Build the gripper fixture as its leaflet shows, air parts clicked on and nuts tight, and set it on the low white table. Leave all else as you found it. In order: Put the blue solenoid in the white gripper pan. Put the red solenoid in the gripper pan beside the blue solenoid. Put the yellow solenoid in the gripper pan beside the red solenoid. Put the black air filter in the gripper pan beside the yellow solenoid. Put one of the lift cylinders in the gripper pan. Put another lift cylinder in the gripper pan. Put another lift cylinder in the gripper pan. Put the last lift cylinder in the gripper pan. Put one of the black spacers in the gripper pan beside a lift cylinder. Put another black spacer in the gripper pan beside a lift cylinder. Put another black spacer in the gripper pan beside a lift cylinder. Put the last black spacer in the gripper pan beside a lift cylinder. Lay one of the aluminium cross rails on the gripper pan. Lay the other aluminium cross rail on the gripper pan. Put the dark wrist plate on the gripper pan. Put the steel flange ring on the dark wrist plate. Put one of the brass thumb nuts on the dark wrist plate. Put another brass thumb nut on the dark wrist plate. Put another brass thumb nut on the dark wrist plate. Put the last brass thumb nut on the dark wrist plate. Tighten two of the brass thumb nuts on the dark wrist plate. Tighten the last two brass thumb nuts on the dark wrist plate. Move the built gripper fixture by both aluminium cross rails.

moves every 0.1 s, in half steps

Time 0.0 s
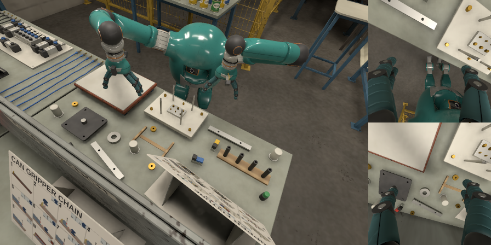C552 R446639398500600499599500487126t500425646i512574647m488574647e419601465 L552647412500600500401500513126t500575645i512426647m488426647e624603428

hold
R500492500 L500494500e498508492
R501476502498500501500e493502492 L501478502e497516481
R501460502e490500487 L501462502498500501500e492510477
R498450501e496486489 L500450500e489498481
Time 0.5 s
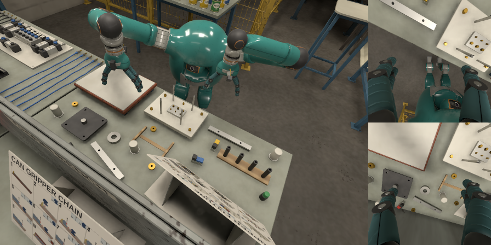C552 R446632398500600498599500487126t500425646i512574647m488574647e418601464 L552640412499600499401499513126t500575645i512426647m488426647e624605424

R500442500500500500500e503476489 L498444501e485490485
R501448502e504474491 L500448500e485486490
R500456500e503472494 L500456500e489484492
R499464498e504472495 L500466500e491484496
R501480497e502482495 L499480498e493492495
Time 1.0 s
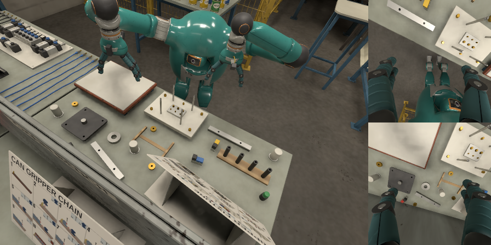C552 R446619398500600498599499487126t500425646i512574647m488574647e419594461 L552628413499600499401499513126t500575645i512426647m488426647e621601422

R500500496e500502491 L498498497502500499500e491510491
Le494512494
R499506498503500501500
L501494502
hold
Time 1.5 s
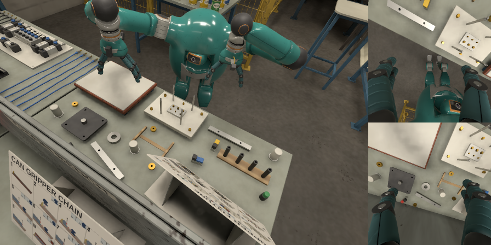C552 R446620398500600499599500487126t500425646i512574647m488574647e419594460 L552628412500600500401500513126t500575645i512426647m488426647e619602421

hold
hold
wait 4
B501499500
B506495501
R500500500 B516488502
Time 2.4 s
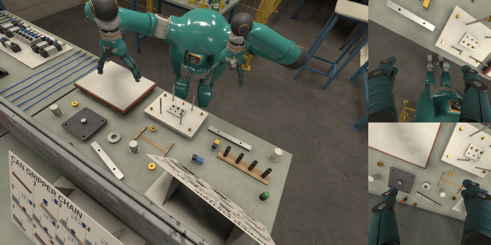C552 R446620397500600499599500487126t500425646i512574647m488574647e418594459 L552628412500600500401500513126t500575645i512426647m488426647e619602420

B526480503
B533474504
B538471505
B540470505
B537471505
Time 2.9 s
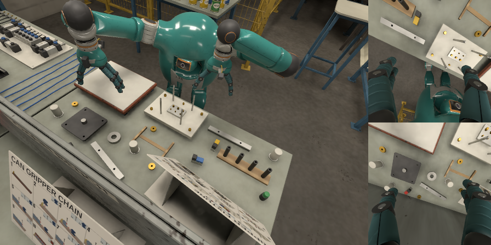C552 R431620379500600499599500488126t500425646i512574647m488574647e403594441 L537628395500600500401500511126t500575645i512426647m488426647e604602405

B532475504
B525481503
B516488502
hold
hold
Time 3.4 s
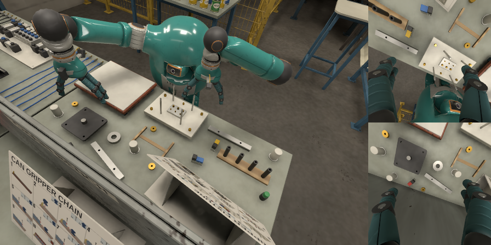C552 R422620367501600500599499490126t500425646i512574647m488574647e393594429 L527629384500600500401500510126t500575645i512426647m488426647e595602395

hold
hold
hold
hold
hold
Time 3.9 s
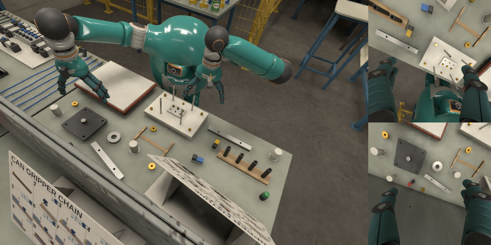C552 R422620368500600499599500490126t500425646i512574647m488574647e394594429 L528629385500600500401500510126t500575645i512426647m488426647e595602396

L500498500500498500500t500499500i500501500m500501500
L500492491500492500500t500491500i500509500m500509500e500484504
Re501494502 L500490479500480500500t500488500i500512500m500512500e504470511
L499518457500454500500t500489500i500511500m500511500e511460519
L499556436500428500500t500491500i500511500m500511500e506480510
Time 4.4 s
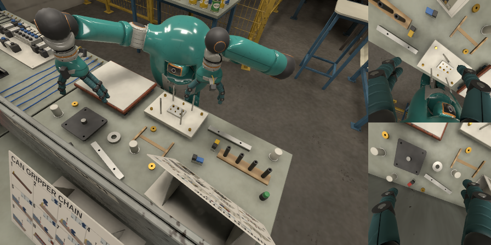C552 R422620368500600500599500490126t500425646i512574647m488574647e394594430 L528630380500600500400500492110t500564646i512437647m488437647e596597398

L500572425498414501500t500493500i500511500m500511500e500500500
L500582422500408500500t500494500i500511500m500511500e490526485
Re500508496 L499584420500406500500t500494500i500511500m500511500e486534478
L499584423498408501500t500494500i500511500m500511500e481530483
L499582428497412499500t500493500i500511500m500511500e480532484
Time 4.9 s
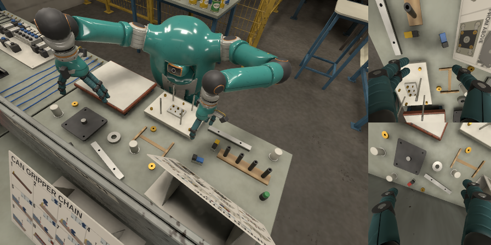C552 R423620368500600500599500490126t500425646i512574647m488574647e394594429 L528651359500600501442501419084t500554646i512453647m488453647e593602395

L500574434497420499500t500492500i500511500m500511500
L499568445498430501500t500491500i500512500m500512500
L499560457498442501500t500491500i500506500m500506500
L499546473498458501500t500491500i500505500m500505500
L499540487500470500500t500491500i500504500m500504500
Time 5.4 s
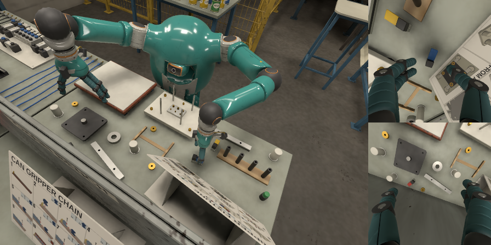C552 R423620368500600499599500490126t500425646i512574647m488574647e394594429 L528669345500600500499500400059t500542646i512466647m488466647e587610391

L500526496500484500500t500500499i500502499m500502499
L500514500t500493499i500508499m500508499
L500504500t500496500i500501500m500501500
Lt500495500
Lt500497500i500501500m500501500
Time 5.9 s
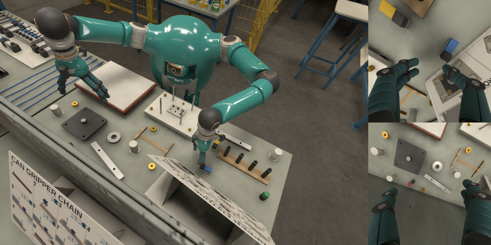C552 R423620368500600499599500490126t500425646i512574647m488574647e394594429 L528672344500600500506500400047t500535646i512470647m488470647e587612390

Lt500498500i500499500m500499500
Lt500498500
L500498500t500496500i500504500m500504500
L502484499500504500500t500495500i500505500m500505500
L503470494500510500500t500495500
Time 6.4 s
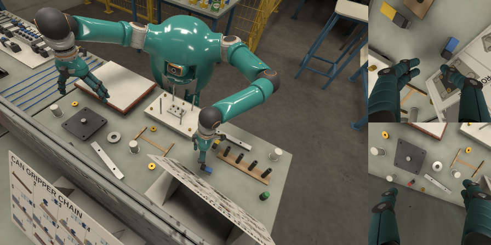C552 R423620368500600499599500490126t500425646i512574647m488574647e394594429 L528670344500600500504500400039t500529646i512473647m488473647e587612391

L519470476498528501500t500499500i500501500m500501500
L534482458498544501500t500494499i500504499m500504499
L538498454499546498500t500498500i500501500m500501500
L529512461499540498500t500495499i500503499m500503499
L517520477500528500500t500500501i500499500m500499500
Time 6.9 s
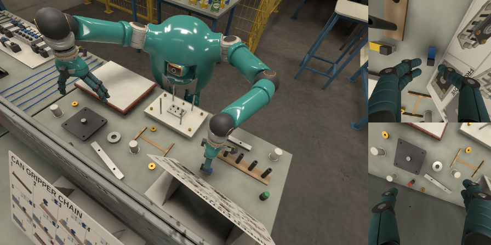C552 R423620368500600499599500490126t500425646i512574647m488574647e394594429 L535668334500600500469500405031t500525645i512476646m488476646e586612390

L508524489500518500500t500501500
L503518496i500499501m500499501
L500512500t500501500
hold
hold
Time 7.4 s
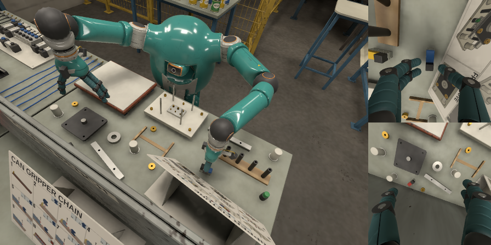C552 R423620368500600499599500490126t500425646i512574647m488574647e394594429 L536672334500600500463500407034t500526645i512475647m488475647e586614390

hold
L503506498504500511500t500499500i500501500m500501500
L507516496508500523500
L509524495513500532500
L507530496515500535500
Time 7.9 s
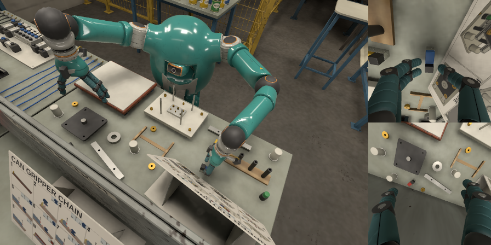C552 R423620368500600499599500490126t500425646i512574647m488574647e394594429 L537676333482598507463500407032t500525645i512476647m488476647e590618391

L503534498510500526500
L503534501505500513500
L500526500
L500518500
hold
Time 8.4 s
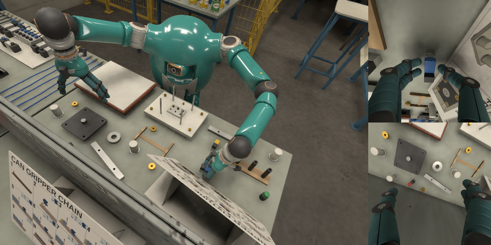C552 R422620368500600499599500490126t500425646i512574647m488574647e394594429 L537683333473596510463500407032t500525645i512476647m488476647e592625391

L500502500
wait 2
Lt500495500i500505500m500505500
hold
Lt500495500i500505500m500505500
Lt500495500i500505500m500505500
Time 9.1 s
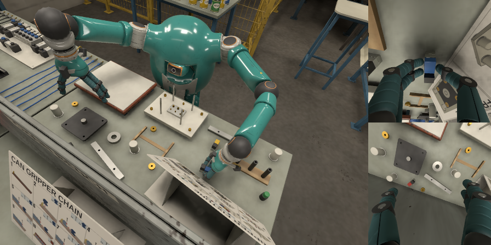C552 R423620368500600499599500490126t500425646i512574647m488574647e394594429 L537683333473596510463500407022t500520645i512481647m488481647e592625391

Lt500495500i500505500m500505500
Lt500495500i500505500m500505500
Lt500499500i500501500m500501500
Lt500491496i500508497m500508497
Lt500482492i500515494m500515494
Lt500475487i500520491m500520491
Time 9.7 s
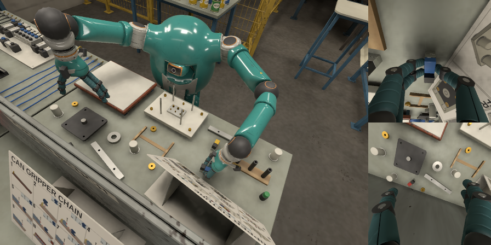C552 R423620368500600499599500490126t500425646i512574647m488574647e394594429 L537683333473596510463500407015t500516645i512484647m488484647e592625391

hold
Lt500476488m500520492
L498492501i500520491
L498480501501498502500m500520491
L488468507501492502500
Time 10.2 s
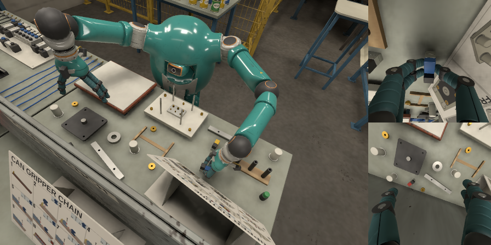C552 R423620368500600499599500490126t500425646i512574647m488574647e394594429 L537681333472595510464500407014t500516645i512485646m488485647e592624391

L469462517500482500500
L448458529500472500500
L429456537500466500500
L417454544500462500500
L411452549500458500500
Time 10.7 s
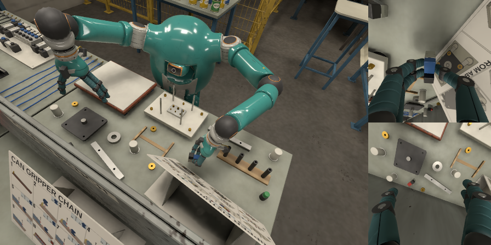C552 R423620368500600499599500490126t500425646i512574647m488574647e394594429 L521669341471596502490499401014t500516645i512485646m488485646e592617392

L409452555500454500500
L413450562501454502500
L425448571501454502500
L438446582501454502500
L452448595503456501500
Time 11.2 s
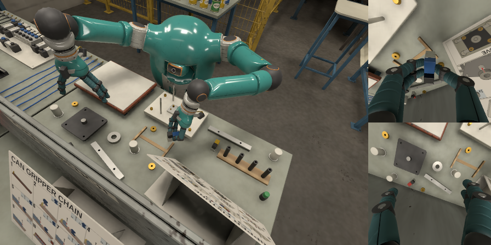C552 R423620368500600499599500490126t500425646i512574647m488574647e394594429 L499655359472595490532499405014t500516645i512485646m488485646e586606392

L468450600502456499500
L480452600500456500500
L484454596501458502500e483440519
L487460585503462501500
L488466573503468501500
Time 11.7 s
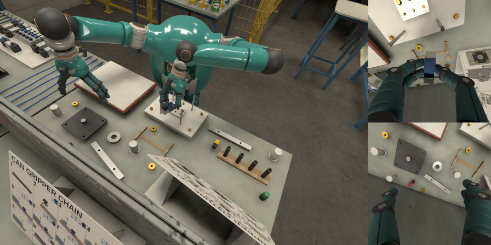C552 R423620368500600500599500490126t500425646i512574647m488574647e394594429 L493643385478595480566499425014t500516645i512485646m488485646e581591396

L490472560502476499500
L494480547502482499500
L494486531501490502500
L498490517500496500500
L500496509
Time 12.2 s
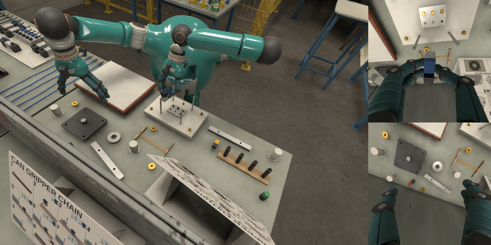C552 R423620368500600499599500490126t500425646i512574647m488574647e394594429 L492638397481595477576499436014t500516645i512485646m488485646e577584398

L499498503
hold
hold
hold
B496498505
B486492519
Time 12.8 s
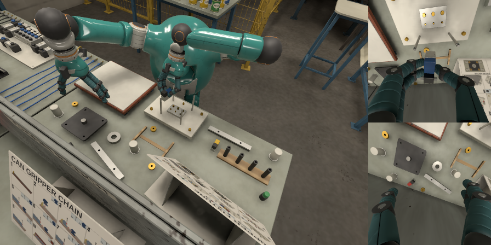C552 R423620367500600500599500490126t500425646i512574647m488574647e394594429 L492638397481596477577500436014t500516645i512485646m488485646e577584399

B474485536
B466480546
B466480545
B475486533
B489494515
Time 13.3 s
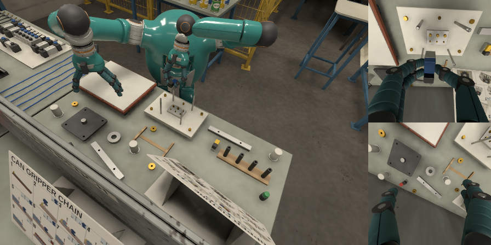C552 R434619374500600499600500505126t500425646i512574647m488574647e396594429 L497637413485595474585499448014t500516645i512485646m488485646e582584426

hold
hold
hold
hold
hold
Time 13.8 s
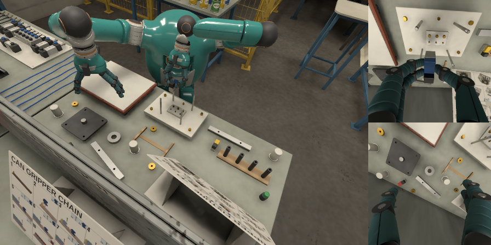C552 R434620373500600499600500505126t500425646i512574647m488574647e397594429 L498638412485595474585499448014t500516645i512485646m488485646e582584426

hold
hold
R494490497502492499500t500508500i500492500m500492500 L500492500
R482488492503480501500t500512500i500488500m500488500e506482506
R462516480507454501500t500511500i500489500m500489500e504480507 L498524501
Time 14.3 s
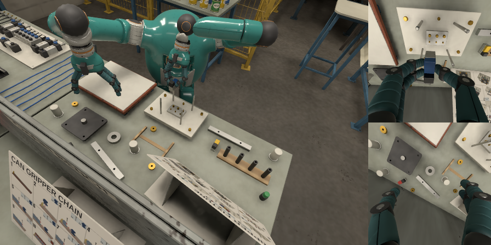C552 R433619372500600501599500512118t500432646i512567647m488567647e397593429 L498637412485595474585499448014t500516645i512485646m488485646e582584427

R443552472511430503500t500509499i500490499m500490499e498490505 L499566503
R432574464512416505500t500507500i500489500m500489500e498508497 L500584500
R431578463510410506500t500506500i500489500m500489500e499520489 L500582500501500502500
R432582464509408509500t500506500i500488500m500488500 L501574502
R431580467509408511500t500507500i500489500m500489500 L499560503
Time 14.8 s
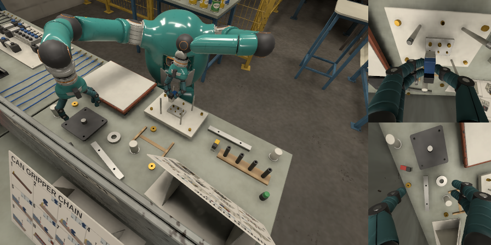C552 R415637363491599508563500578090t500443646i512551647m488551647e397596428 L498657412485596475585500448014t500516645i512485646m488485646e581592422

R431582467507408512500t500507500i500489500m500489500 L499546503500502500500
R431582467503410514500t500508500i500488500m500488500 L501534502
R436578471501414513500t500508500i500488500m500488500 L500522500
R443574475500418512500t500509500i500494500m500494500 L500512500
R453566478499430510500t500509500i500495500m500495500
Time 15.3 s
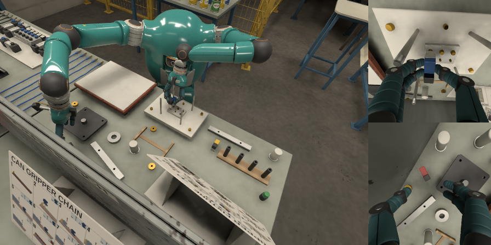C552 R396659354476597497485500599063t500455646i512535647m488535647e391605429 L498665412484595475585500447014t500516645i512485646m488485646e581597420

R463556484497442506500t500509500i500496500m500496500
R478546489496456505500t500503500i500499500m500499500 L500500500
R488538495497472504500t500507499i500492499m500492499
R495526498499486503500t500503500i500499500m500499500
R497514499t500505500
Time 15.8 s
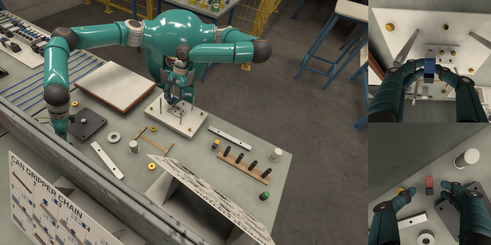C552 R390671351474596486451500587047t500465645i512529646m488529646e387610432 L498665412484595475585500447014t500516645i512485646m488485646e581597420

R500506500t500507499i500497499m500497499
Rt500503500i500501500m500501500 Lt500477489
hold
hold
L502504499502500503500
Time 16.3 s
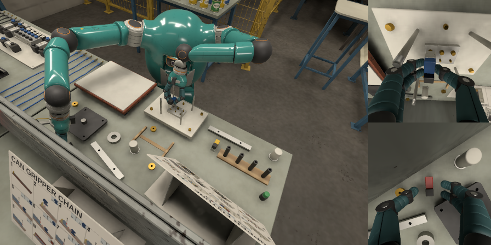C552 R390672351474595486451500587045t500468646i512530647m488530647e386610432 L498666412484595475585500447014t500516645i512485646m488485646e581597420

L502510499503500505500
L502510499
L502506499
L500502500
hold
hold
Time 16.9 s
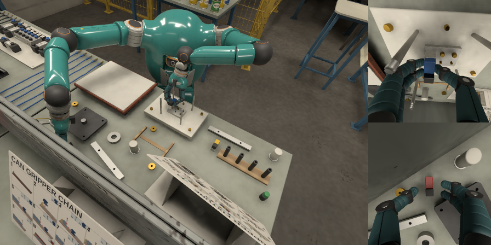C552 R390672351474595486451500587045t500468646i512530647m488530647e386610432 L498667412482595476585503447014t500516645i512485646m488485646e582599420

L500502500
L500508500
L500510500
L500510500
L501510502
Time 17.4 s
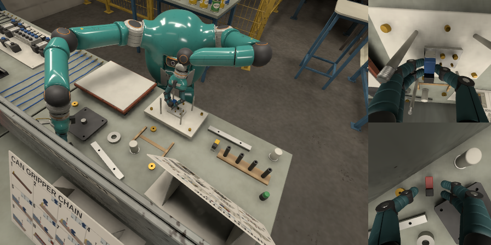C552 R390672351474595486451500587045t500468646i512530647m488530647e386610432 L498670412482595476585503447014t500516645i512485646m488485646e582600419

L499512503
L500512500
L500512500
L501514502
L501518502
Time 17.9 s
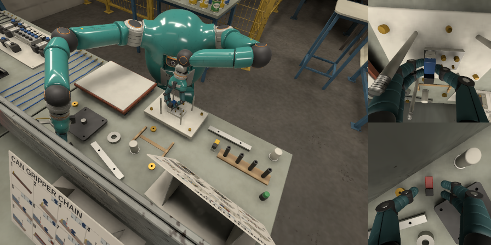C552 R391672351474595486451500587045t500468646i512530647m488530647e387610432 L498671412482595475585503447014t500516645i512485646m488485646e582602419

L501522502502502499500e496506497
L501526502
L501528502
L500500500500500500500
L502498499502500499500
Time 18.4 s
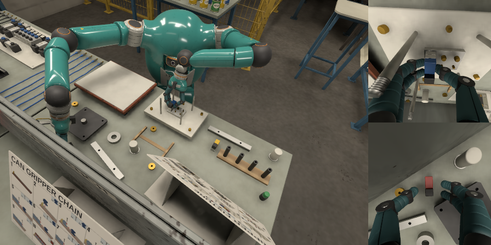C552 R390672351474596486451500587045t500468646i512530647m488530647e387610432 L498671412481595475585503447014t500516645i512485646m488486646e582601419

hold
hold
hold
hold
L503496501502500499500
L503492501
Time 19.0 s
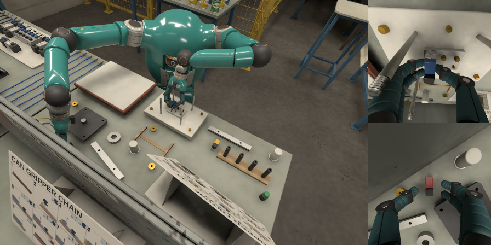C552 R390672351474595486451500587045t500468646i512530647m488530647e386610432 L498671412482595476585503447014t500516645i512485646m488485646e582601419

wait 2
L501500502500500500500
hold
L501498502
hold
L500500500
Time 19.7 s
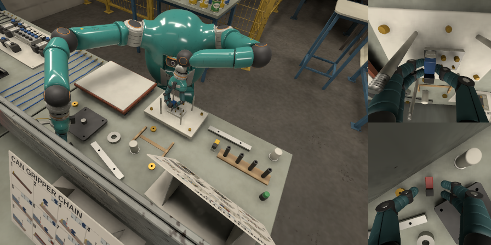C552 R390672351474595486451500587045t500468646i512530647m488530647e386610432 L498671412482596477585503447014t500516645i512485646m488485646e582601419

hold
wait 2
R500504500t500501500i500499500m500499500 Lt500477489i500519492m500518492
R498520497t500505500i500495500m500495500 Lt500489496i500509497m500509497
R496538493500502500500 Lt500501500i500500501m500500501
R497548495t500505500i500495500m500495500 Lt500502500i500498500m500498500
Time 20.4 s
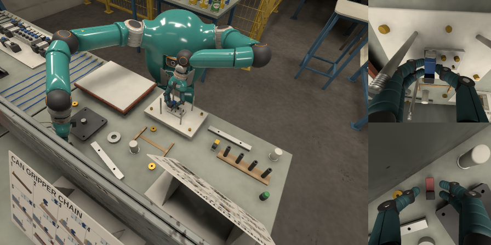C552 R390677350474595486452500588037t500472646i512527647m488527647e387612431 L498671412482596477585503447017t500518645i512484647m488484647e582601419

R499546498t500503499 Lt500503500i500497500m500497500
R500532500t500510497i500493498m500493498 Lt500503499i500496499m500496499
R500518500t500503499i500498499m500498499 Lt500505500i500495500m500494500
Rt500507499i500495499m500495499 Lt500504500
Rt500496502i500502501m500502501 Li500497500
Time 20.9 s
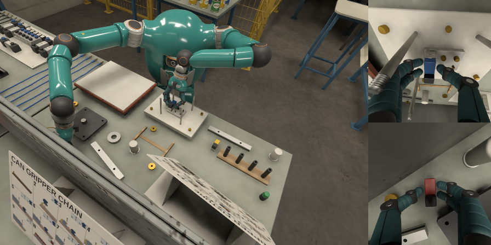C552 R390684350474595486452500588025t500480644i512521645m488521645e387615430 L498671412482596477585503447027t500523645i512479646m488478646e582601419

R500500500 Li500498500
hold
Rt500504500i500497500m500497500 L500496500
R500500500499500498500t500505500i500496500m500496500 L500478500500498500500
R498500501t500505500i500496500m500496500 L500454500500494500500
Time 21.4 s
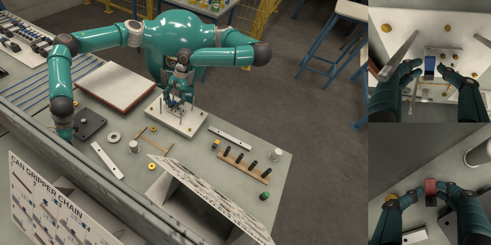C552 R390684350474596486452500588024t500480645i512520646m488520646e387615430 L498668412482596476585503448029t500524645i512477646m488477647e582600419

Rt500505500i500496500m500496500 L500432500502488499500
Rt500505500i500496500m500496500 L506418499503482496500
Rt500505500i500496500m500496500 L527404499503476496500
Rt500499500i500501500m500499500 L554404498505472497500e540446539
Rt500509496i500494498m500494498 L589434499505472497500
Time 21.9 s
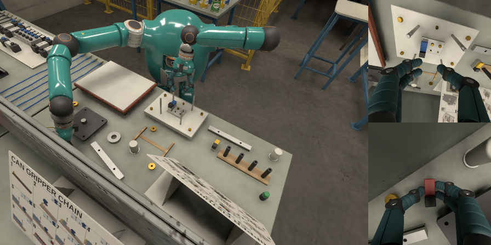C552 R390684350475596486452501588018t500483646i512518647m488518647e387615431 L506644412489596476594503467029t500524645i512477646m488477647e586588426

R500498500t500518492i500486495m500487495 L614470499505470497500
R502486499t500525487i500481492m500481492 L625494499508470498500
R503470501 L627506498508470498500
R509454509t500523488i500481492m500481492 L627512498507470496500
R518444520 L627512498507470496500e586516576
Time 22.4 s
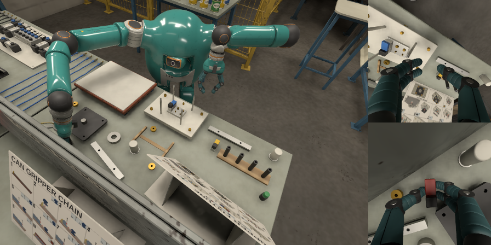C552 R391676351475596485452501588014t500486644i512517646m488517646e386613432 L541644412497598480600502495029t500524645i512477646m488477647e613590442

R536438535 L625510499506470499500
R554440552t500522489 L628512500506470499500
R565448564 L627512498506472499500
R573454569 L627510498506472499500
R571460570 L627510498506470499500
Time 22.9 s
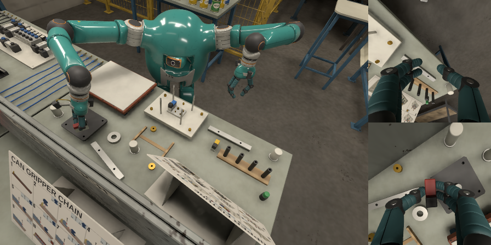C552 R408661367475595485452501588014t500486644i512517646m488517646e382605439 L576647412501599486597502522029t500524645i512477646m488477647e632597466

R568462565e500476512 L627512498506470499500
R560468558 L629512497506470499500
R549474548 L628510495506470499500
R538480536 L626510496506470499500
R529484527 L627510498505470502500
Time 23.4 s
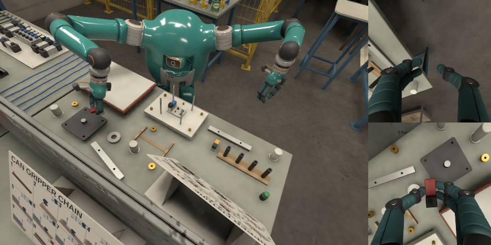C552 R421654381475596485452501588014t500486644i512517646m488517646e382600442 L612650411503600493587501549029t500524645i512477646m488477647e637601483

R519490517 L627510498505470502500
R510494510 L627512498505470502500
L620512498504472500500
R502498499 L611512498503476501500
L593514499503478501500
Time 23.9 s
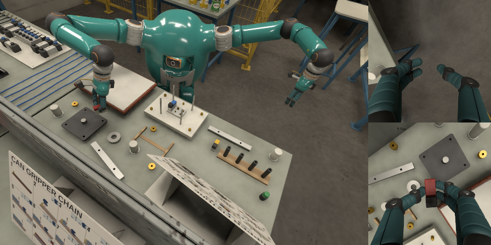C552 R423653383475596485452501588014t500486644i512517646m488517646e382600441 L645653411501600498571501570029t500524645i512477646m488477647e638603487

L577518499503482501500
L554524498503486501500
L531528499502490499500
L512524498
L502514499
